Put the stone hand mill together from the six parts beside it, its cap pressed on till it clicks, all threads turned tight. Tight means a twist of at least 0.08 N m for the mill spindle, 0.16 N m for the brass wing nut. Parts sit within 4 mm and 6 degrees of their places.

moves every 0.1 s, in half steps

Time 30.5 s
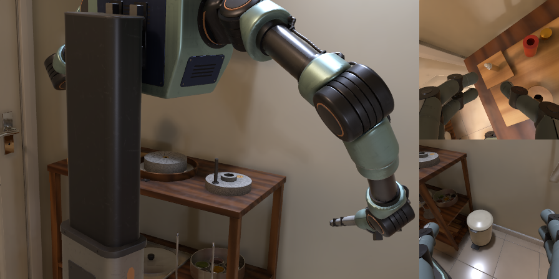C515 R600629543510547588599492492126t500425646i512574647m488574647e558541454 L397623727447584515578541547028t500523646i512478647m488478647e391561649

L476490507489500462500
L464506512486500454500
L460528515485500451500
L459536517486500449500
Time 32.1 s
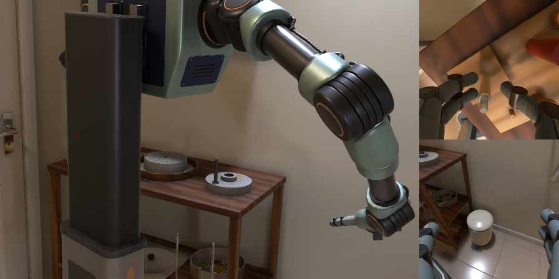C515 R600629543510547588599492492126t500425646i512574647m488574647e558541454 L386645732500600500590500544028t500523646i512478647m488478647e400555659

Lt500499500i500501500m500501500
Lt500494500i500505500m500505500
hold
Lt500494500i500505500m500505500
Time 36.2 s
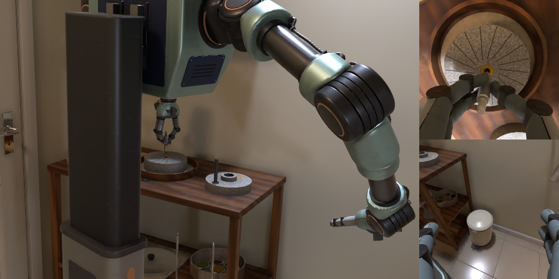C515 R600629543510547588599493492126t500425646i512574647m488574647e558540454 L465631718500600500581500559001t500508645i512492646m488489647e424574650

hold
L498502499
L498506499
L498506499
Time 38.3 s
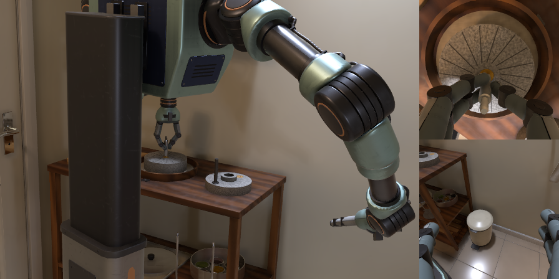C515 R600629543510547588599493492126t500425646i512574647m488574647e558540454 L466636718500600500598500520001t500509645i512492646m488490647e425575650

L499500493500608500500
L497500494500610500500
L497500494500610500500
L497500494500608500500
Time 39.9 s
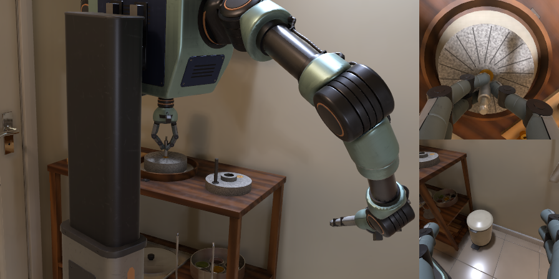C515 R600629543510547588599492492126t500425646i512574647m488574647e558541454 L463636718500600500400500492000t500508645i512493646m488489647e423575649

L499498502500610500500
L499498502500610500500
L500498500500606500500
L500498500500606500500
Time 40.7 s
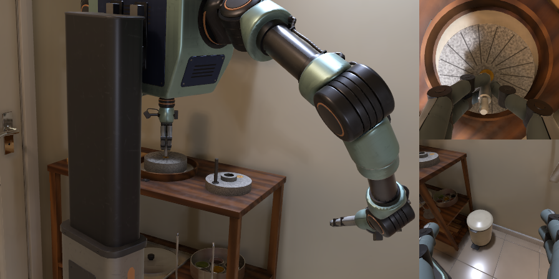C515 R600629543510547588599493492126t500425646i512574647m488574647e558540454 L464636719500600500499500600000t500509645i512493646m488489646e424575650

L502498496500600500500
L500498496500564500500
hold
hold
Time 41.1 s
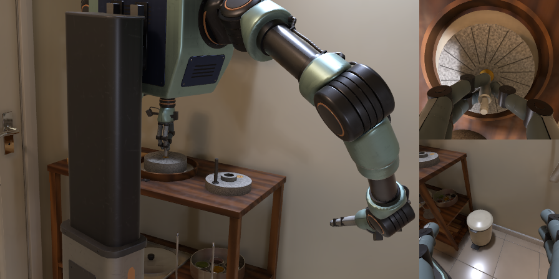C515 R600629543510547588599493492126t500425646i512574647m488574647e558540454 L465636719500600500537500593001t500509645i512493646m488490646e425575650

hold
Lt500494497i500502499m500506498
Lt500499500i500501500m500501500
Lt500501500i500498500m500498500
L498500499t500502500i500497500m500497500
L498500499t500503500i500495500m500496500
Lm500496500
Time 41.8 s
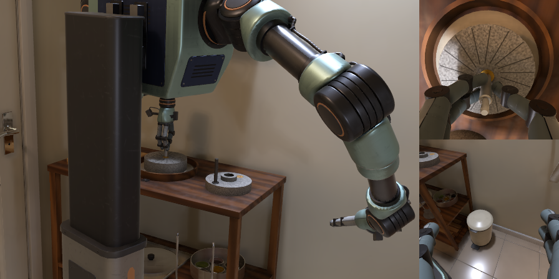C515 R600629542510547588599493492126t500425646i512574647m488574647e558540454 L465636719500600500536500593007t500512646i512490646m488486647e425575650

Lt500502499i500496500
Li500498500m500499499
Lt500502500m500501500
Li500499501
L498498499500476500500i500498501
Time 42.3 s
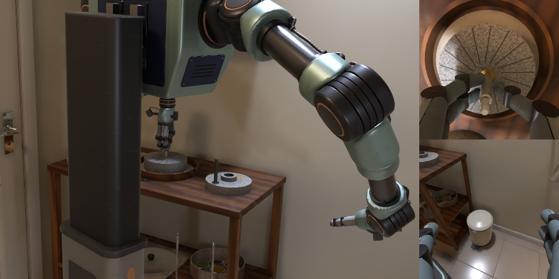C515 R600629543510547588599493492126t500425646i512574647m488574647e558540454 L465636719500600500534500594012t500515645i512487646m488485646e425575650

L496498498500432500500t500501500
L495498497500400500500
L495498497502392501500
L496498498502388501500
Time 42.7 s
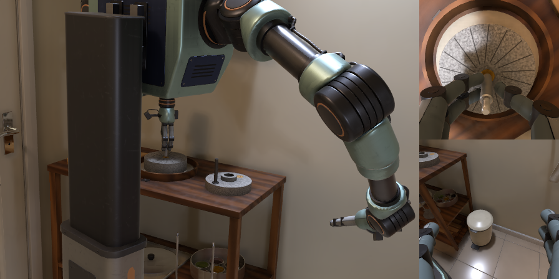C515 R600629543510547588599493492126t500425646i512574647m488574647e558540454 L464636719500600500472500596013t500516645i512486646m488485647e424575650

L496498498500390500500
L496498498500390500500
L496498498500390500500
L497498496501388498500
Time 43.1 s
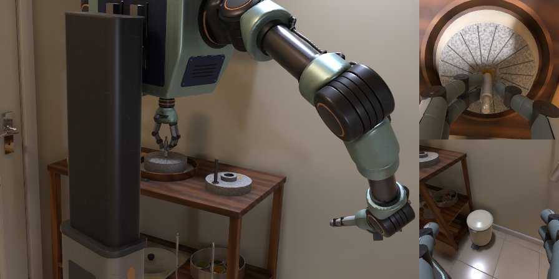C515 R600629543510547588599493492126t500425646i512574647m488574647e558540454 L464636718500600500406500535013t500516645i512486646m488485647e424575650

L496498495501390498500
L496500495500388500500
L497500496500388500500
L501498498500388500500
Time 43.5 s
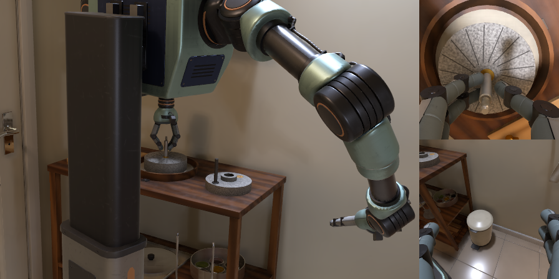C515 R600629542510547588599493492126t500425646i512574647m488574647e558540454 L464636718500600500412500453013t500516645i512486646m488485647e423575649

L502498496500388500500
L500498496500390500500
L499498497501390498500
L501498498501390498500
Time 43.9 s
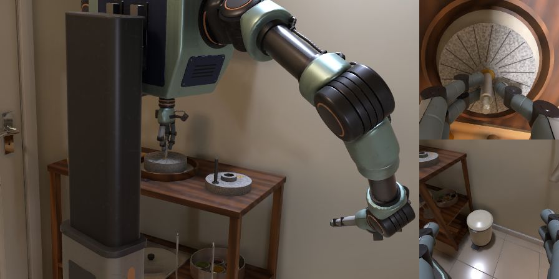C515 R600629543510547588599493492126t500425646i512574647m488574647e558540454 L464636717500600500476500403013t500516645i512486646m488485647e423576649

L501498498500388500500
L500500500500388500500
L502500501500390500500
L502498501500388500500
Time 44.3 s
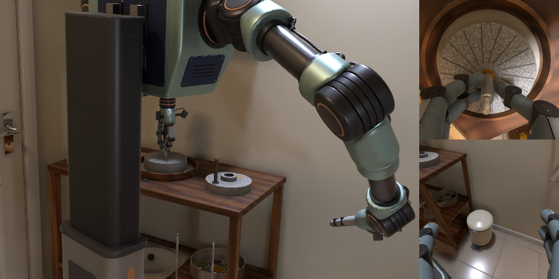C515 R600629543510547588599493492126t500425646i512574647m488574647e558540454 L465636717500600500556500417013t500516645i512486646m488485647e424576649

L500498500500388500500
L500498500501390498500
L499498502501390498500
L499498502500388500500
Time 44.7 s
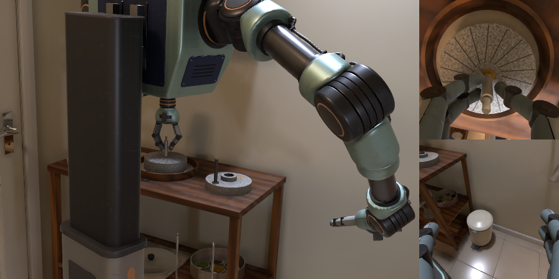C515 R600629542510547588599492492126t500425646i512574647m488574647e558540454 L465636718500600500599500486013t500516645i512486646m488485647e424575649

L499498502500388500500
L497498501500388500500
L496498503500388500500
L496498503500414500500
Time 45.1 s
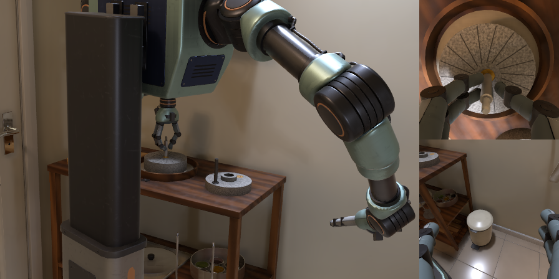C515 R600629543510547588599493492126t500425646i512574647m488574647e558540454 L465636719500600500578500562013t500516645i512486646m488485647e425575650

L497498501500458500500
L498500499500488500500
hold
hold
Lt500495500i500505500m500505500
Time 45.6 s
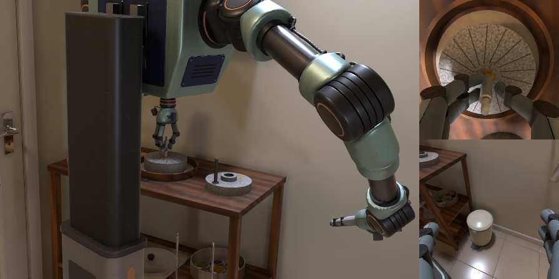C515 R600629543510547588599493492126t500425646i512574647m488574647e558540454 L465636719500600500571500571013t500516645i512486646m488485647e425575650

hold
Lt500495500i500505500m500505500
Lt500495500i500505500m500500499
Lt500498499i500502499m500503499
L498498499t500492496i500505497m500507497
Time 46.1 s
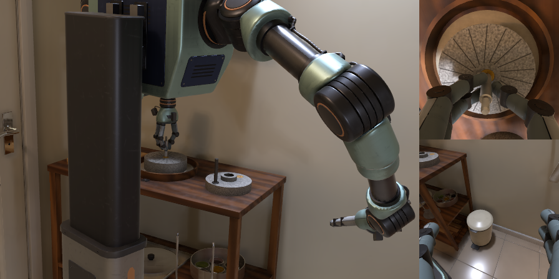C515 R600629543510547588599493492126t500425646i512574647m488574647e558540454 L465636719500600500571500570004t500511645i512490646m488489647e425575650

Lt500490494i500507496m500510496
Lt500490495m500509497
L497498496500526500500
L497496496500570500500i500506498
L498496495500600500500
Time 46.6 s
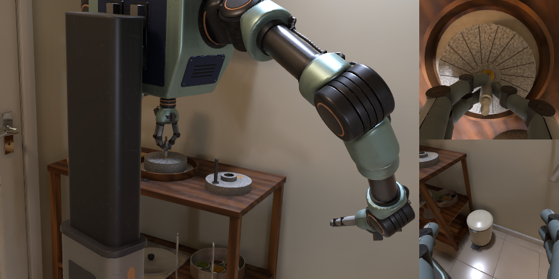C515 R600629543510547588599493492126t500425646i512574647m488574647e558540454 L465637719500600500586500551002t500510645i512492645m488490646e425575650

L498498495500610500500t500489495i500506498m500509497
L497498496500612500500t500487494i500507497m500510496
L496496495500610500500t500486493i500508496m500511495
L496498495500610500500i500508497
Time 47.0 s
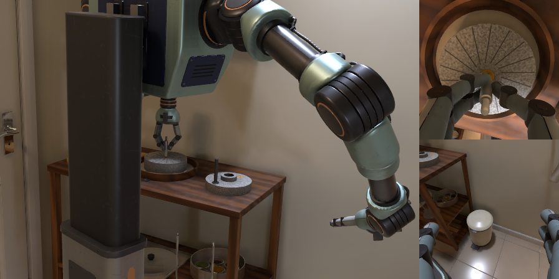C515 R600629543510547588599493492126t500425646i512574647m488574647e558540454 L465637718500600500596500470001t500510645i512493645m488491646e425575649

L495498497500610500500
L495496497500612500500i500508497
L495496497500612500500
L494498499500612500500
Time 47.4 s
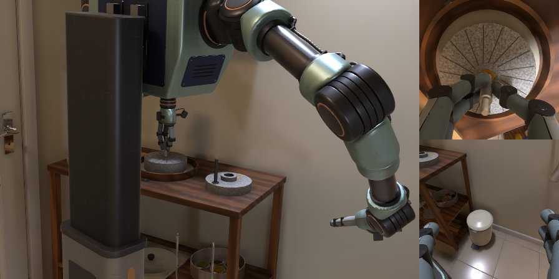C515 R600629543510547588599493492126t500425646i512574647m488574647e558540454 L465637717499600500542500409001t500510645i512493645m488491646e424576649

L494496499498610499500
L493496501500610500500
L493498501501610498500
L495496502500610500500
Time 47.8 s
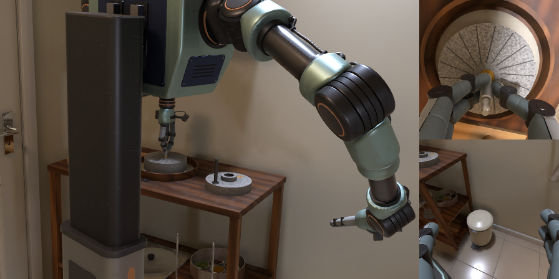C515 R600629542510547588599493492126t500425646i512574647m488574647e558540454 L464637717500600500461500408001t500510645i512493645m488491646e423576649

L494496503500612500500
L495498504500610500500
L495498504500612500500
L496496503500612500500
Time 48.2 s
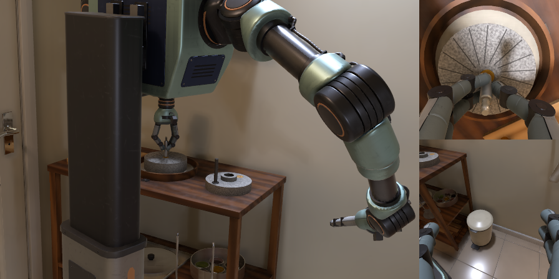C515 R600629542510547588599493492126t500425646i512574647m488574647e558540454 L464637718500600500406500467001t500510645i512493645m488491646e424575649

L498496504500612500500
L498498504500610500500
L498496504500612500500
L501496503500612500500
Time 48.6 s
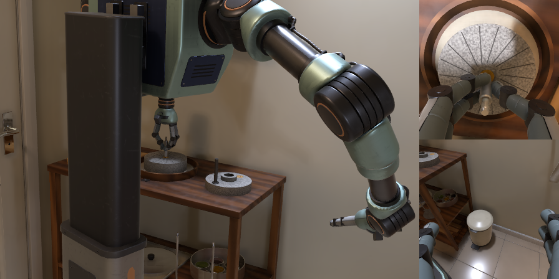C515 R600629543510547588599493492126t500425646i512574647m488574647e558540454 L464637718500600500413500549001t500510645i512493645m488491646e424575650

L501498503501610498500
L502496501501612498500
L502496501500612500500
L503498499500610500500
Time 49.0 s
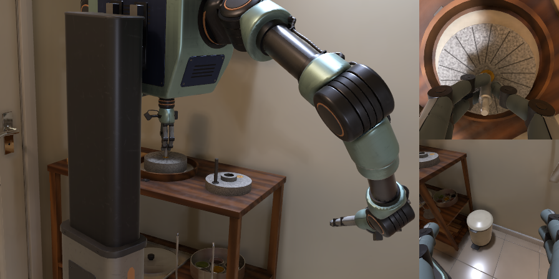C515 R600629543510547588599492492126t500425646i512574647m488574647e558540454 L464637719500600500477500597000t500509645i512493645m488490646e425575650

L501496498500612500500
L501496498500586500500
L499498497500542500500
hold
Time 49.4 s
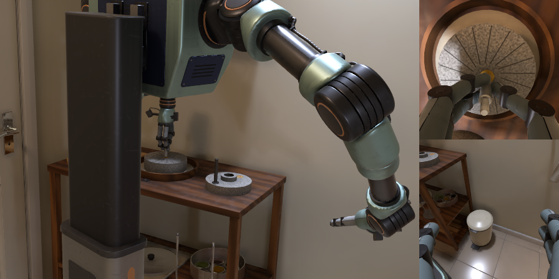C515 R600629543510547588599493492126t500425646i512574647m488574647e558540454 L465637719500600500536500593000t500510645i512493645m488490646e425575650

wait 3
L497496496
hold
hold
Lt500488495i500506497m500509496
Lt500495498i500501499m500504498
Lt500503500i500494501m500497500
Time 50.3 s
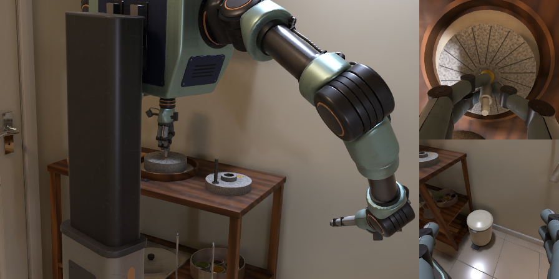C515 R600629543510547588599492492126t500425646i512574647m488574647e558540454 L465637719500600500536500593001t500510645i512494645m488491646e425575650

L496496498t500506500i500492501m500495500
Lt500506500i500491501m500495500
Li500494501m500496501
L498498499500476500500t500501500i500498500
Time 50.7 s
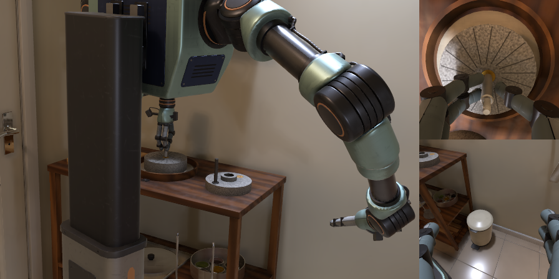C515 R600629542510547588599493492126t500425646i512574647m488574647e558540454 L464637719500600500536500593014t500516645i512485646m488485646e425575650

L497498501500432500500m500499500
L497498501501400498500i500501500m500501500
L496498498500390500500
L495498497500390500500
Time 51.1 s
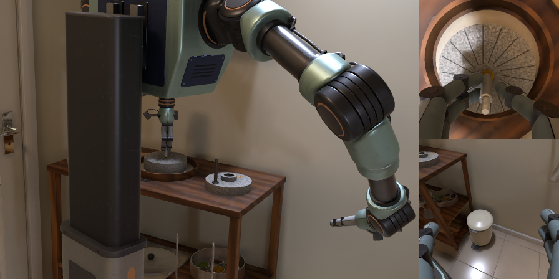C515 R600629543510547588599493492126t500425646i512574647m488574647e558540454 L464637719500600500472500596014t500516645i512485646m488485647e424575650

L496498498500388500500
L496500498500388500500
L497498496500390500500
L497498496500390500500
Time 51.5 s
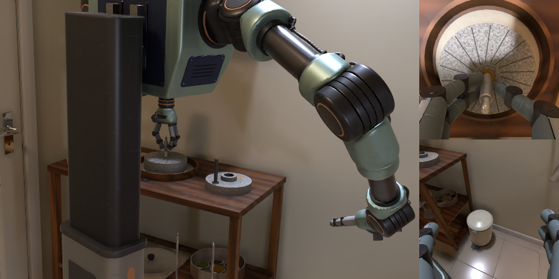C515 R600629542510547588599493492126t500425646i512574647m488574647e558540454 L464637718500600500415500553014t500516645i512485646m488485647e424575650

L497498496500388500500
L497500496500388500500
L497500496500388500500
L499498497500388500500
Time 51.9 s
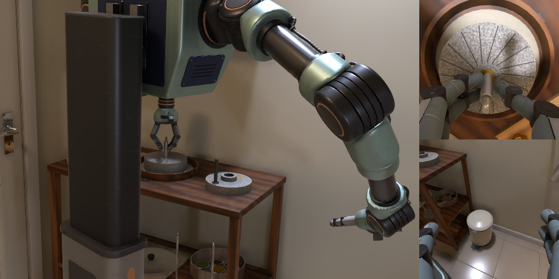C515 R600629543510547588599493492126t500425646i512574647m488574647e558540454 L464637718500600500407500463014t500516645i512485646m488486647e423575649

L500498496500388500500
L502498496500390500500
L501498498500390500500
L501498498500388500500
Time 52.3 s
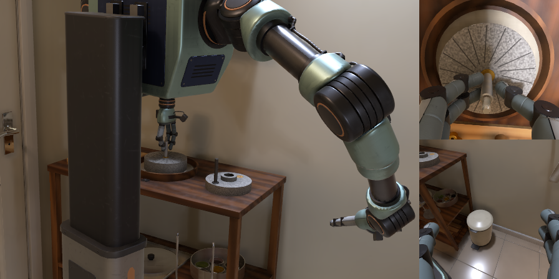C515 R600629543510547588599493492126t500425646i512574647m488574647e558540454 L464636717500600500466500406014t500516645i512485646m488486647e424575649

L501498498501388498500
L500498500501388498500
L500498500500390500500
L500498500500390500500
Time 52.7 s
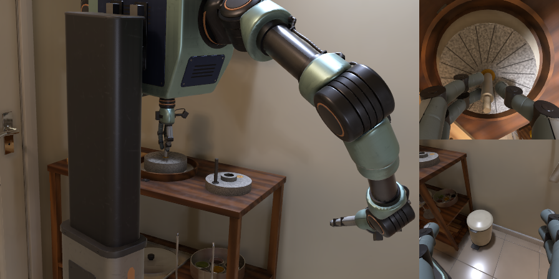C515 R600629543510547588599493492126t500425646i512574647m488574647e558540454 L465636717500600500537500407014t500516645i512485646m488486647e424576649

L502500501500388500500
L501500503500388500500
L499498502500388500500
L497498501500390500500
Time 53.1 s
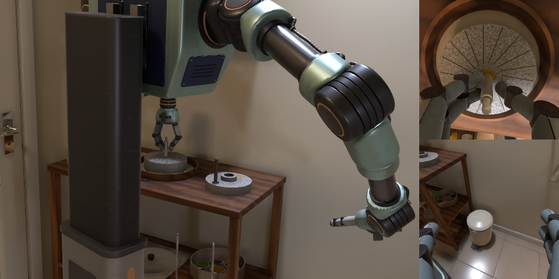C515 R600629543510547588599493492126t500425646i512574647m488574647e558540454 L465637718500600500597500476014t500516645i512485646m488486647e425575649

L497498501500388500500
L499498502500390500500
L497498501500388500500
L497498501500414500500
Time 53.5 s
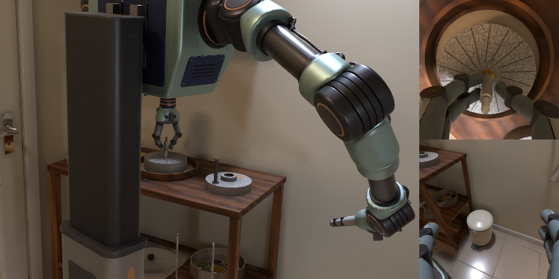C515 R600629543510547588599492492126t500425646i512574647m488574647e558540454 L465637718500600500589500546014t500516645i512485646m488486647e425575650

L497498501500456500500
hold
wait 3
L498500499
hold
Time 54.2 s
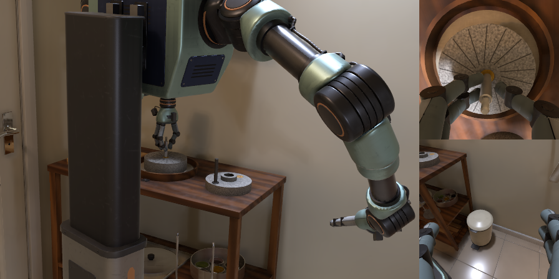C515 R600629543510547588599493492126t500425646i512574647m488574647e558540454 L465637719500600500571500570014t500516645i512485646m488486647e425575650

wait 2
Lt500496500i500505500m500506500
hold
Lt500496500i500505500m500506499
Lt500496500i500505500m500500499
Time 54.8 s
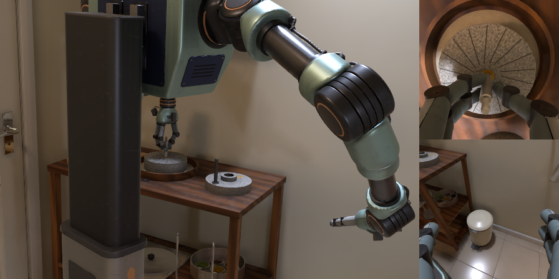C515 R600629542510547588599493492126t500425646i512574647m488574647e558540454 L465637719500600500571500570007t500513645i512489647m488489647e425575650

Lt500496500i500501500
Lt500498499i500502499m500505499
Lt500494497i500506497m500510497
Lt500492496i500509496m500512496
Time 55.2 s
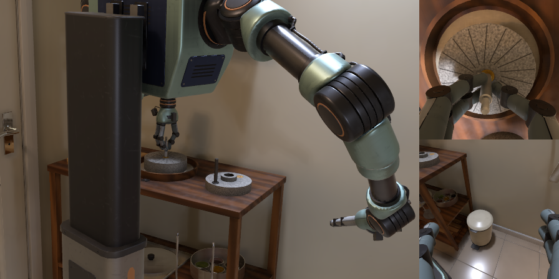C515 R600629543510547588599493492126t500425646i512574647m488574647e558540454 L465637719500600500571500570003t500511645i512491646m488490647e425575650

L498498499500526500500m500510496
L499498497500570500500t500491496
L499498497501600498500
L499498497501610498500
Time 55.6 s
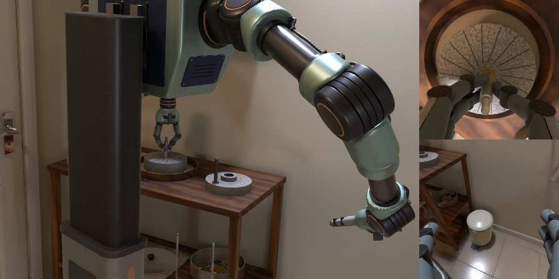C515 R600629543510547588599493492126t500425646i512574647m488574647e558540454 L465637718500600500595500532002t500510645i512492646m488491647e425575650

L497498496500610500500t500490495i500508497m500510496
L497498496500612500500
L496498498500612500500t500489495m500511496
L496498498501612498500t500487494i500509496m500512495
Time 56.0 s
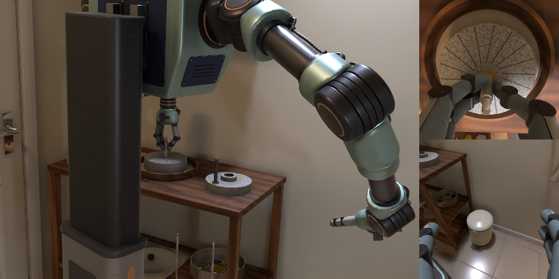C515 R600629543510547588599493492126t500425646i512574647m488574647e558540454 L465637718500600500582500443001t500511645i512493646m488492647e425575649

L495498497501612498500
L495498497500612500500
L494498499500612500500
L494498499500610500500
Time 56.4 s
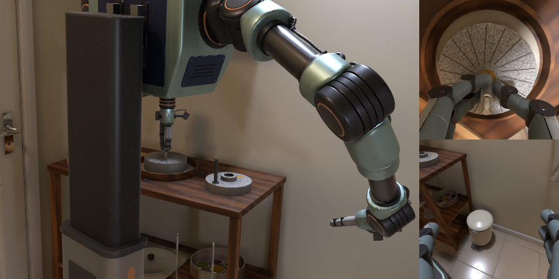C515 R600629542510547588599493492126t500425646i512574647m488574647e558540454 L465637717500600500513500401001t500511645i512494646m488492647e424576649

L493498501500612500500
L495498502500614500500
L495498502500608500500
L494498503500612500500
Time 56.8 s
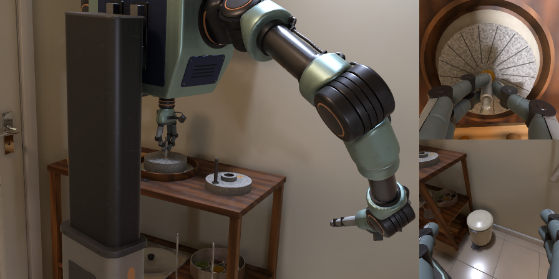C515 R600629542510547588599493492126t500425646i512574647m488574647e558540454 L464637717500600500434500424001t500511645i512494646m488492647e424576649

L495498504500610500500
L495498504500610500500
L495498504500610500500
L497498505500612500500
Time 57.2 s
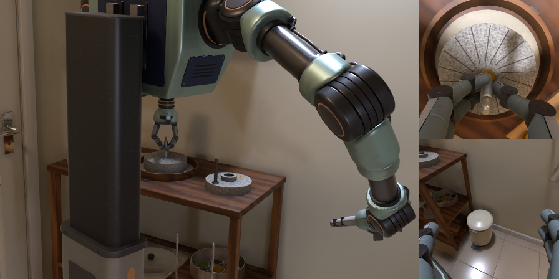C515 R600629542510547588599493492126t500425646i512574647m488574647e558540454 L464637718500600500400500497001t500510645i512493646m488492647e424575649

L497498505500612500500
L498498504501614498500
L500498504501612498500
L500498504500612500500
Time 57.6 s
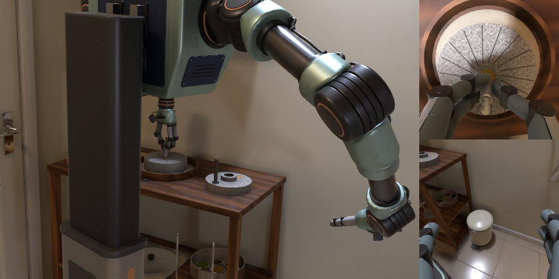C515 R600629542510547588599493492126t500425646i512574647m488574647e558540454 L464637718500600500431500573000t500510645i512493646m488492647e424575650

L501498503500610500500
L501498503500610500500
L502498501500610500500
L502498501501612498500
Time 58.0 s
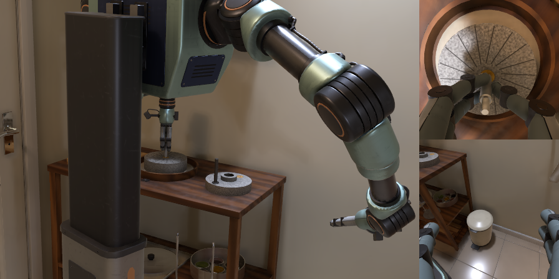C515 R600629542510547588599493492126t500425646i512574647m488574647e558541454 L464637719500600499507501600000t500510645i512493646m488492647e425575650

L500498500501588498500
L500498500502542501500
L498498499502512501500
hold
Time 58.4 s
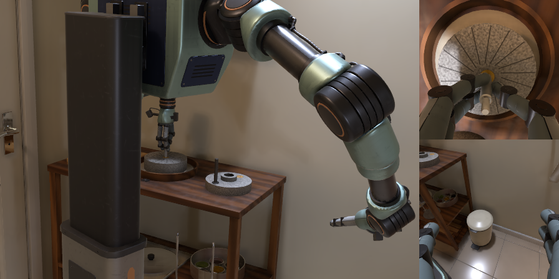C515 R600629542510547588599493492126t500425646i512574647m488574647e558540454 L465637719500600500537500593000t500510645i512493646m488492647e425575650

Lt500490495i500507497m500510496
Lt500491496i500506497m500509496
Lt500497498i500500499m500503498
Lt500503500i500494500m500496499
Lt500505501i500493501m500494500
Lt500506501i500493501m500494500
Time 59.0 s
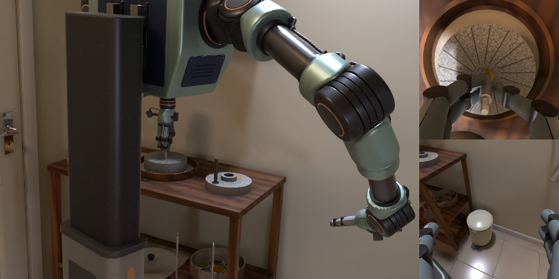C515 R600629543510547588599493492126t500425646i512574647m488574647e558540454 L465637719500600500536500593009t500514645i512488646m488487646e425575650

L498498499t500504501i500494501
L498498499500474500500t500501500i500497500
L498498499500430500500i500500501m500500501
L496500498500400500500i500501500m500501500
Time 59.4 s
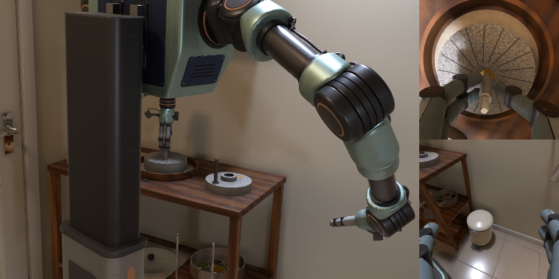C515 R600629542510547588599493492126t500425646i512574647m488574647e558540454 L465637719500600500503500600014t500516645i512484647m488484647e425575650

L495500497500392500500
L495498497500388500500
L496498498501388498500
L496498498501388498500
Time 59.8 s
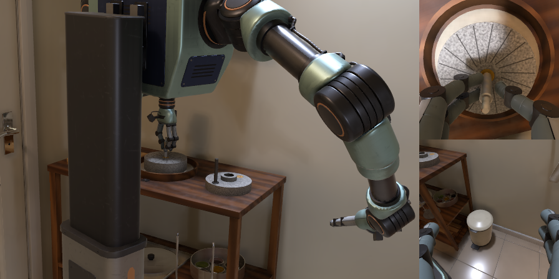C515 R600629543510547588599493492126t500425646i512574647m488574647e558540454 L464637719500600500427500569014t500516645i512485647m488485647e425575650

L497498496500390500500
L497498496500390500500
L497498496500388500500
L497498496500390500500
